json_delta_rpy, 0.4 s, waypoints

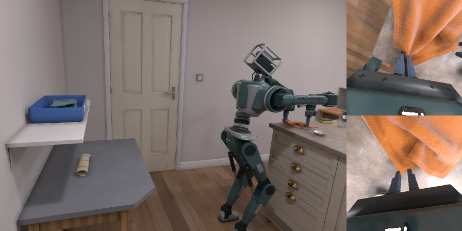R 463 -103 951, 0 2 -100, 80 61 2, 18. L 359 22 972, 7 3 -100, 34 -94 0, 5. Base. Camera -1049 -1551 1426, 27 93 -24, 96 -26 4

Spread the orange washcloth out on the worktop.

{"right": {"position": {"x": 1.0, "y": 1.0, "z": -18.8}, "rotation": {"roll": -0.4, "pitch": -0.1, "yaw": 1.0}, "grip": 0.14}, "left": {"position": {"x": -0.1, "y": 0.0, "z": 0.0}, "rotation": {"roll": 0.0, "pitch": 0.0, "yaw": 0.1}}, "base": {"forward": -0.1, "left": -0.1, "turn_left": 0.0}}
